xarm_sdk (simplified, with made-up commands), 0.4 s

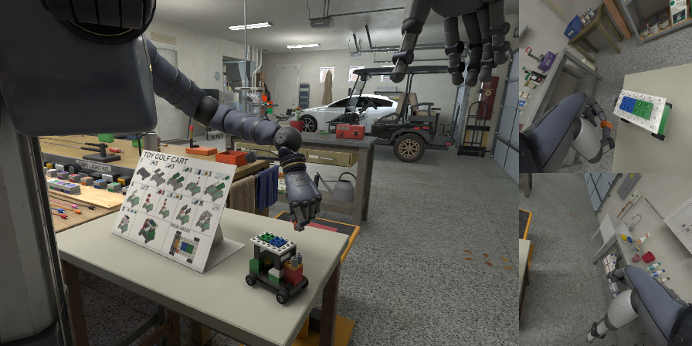R 442 -316 485, 0 0 -100, 100 0 0, 96, tips 15 -12 123, 21 106 124, 4 106 125, -13 107 122, -28 104 102. L 448 -4 143, 12 4 -99, 21 97 7, 4, tips 18 -33 106, 18 -59 109, 6 -45 63, -10 -43 56, -22 -42 51. Base. Camera 83 -595 458, 39 89 -25, 92 -40 1
right.set_servo_cartesian([442.0, -315.7, 485.0, -180.0, 0.0, 90.0])
right.set_gripper_position(850)
right.move_thumb(14.9, -12.0, 123.1)
right.move_index(21.1, 105.6, 124.2)
right.move_middle(3.9, 106.3, 125.3)
right.move_ring(-12.5, 106.7, 121.6)
right.move_little(-28.2, 104.4, 102.2)
left.set_servo_cartesian([447.6, -4.1, 142.5, 176.2, 6.1, 167.3])
left.set_gripper_position(35)
left.move_thumb(17.9, -33.0, 106.3)
left.move_index(18.1, -58.7, 108.6)
left.move_middle(6.4, -45.3, 62.8)
left.move_ring(-10.4, -42.7, 55.7)
left.move_little(-22.2, -42.1, 50.6)
base.move(0.0, 0.0, 0.0)

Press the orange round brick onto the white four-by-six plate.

right.set_servo_cartesian([442.3, -315.7, 485.2, -180.0, 0.0, 90.0])
left.set_servo_cartesian([421.0, -28.4, 130.4, 175.5, 7.7, 158.6])
left.set_gripper_position(0)
left.move_thumb(18.7, -41.5, 101.9)
left.move_index(20.2, -48.3, 102.9)
left.move_middle(6.4, -44.5, 62.4)
left.move_ring(-10.6, -42.9, 55.6)
left.move_little(-21.8, -42.1, 50.5)
base.move(-0.2, 0.0, 0.0)
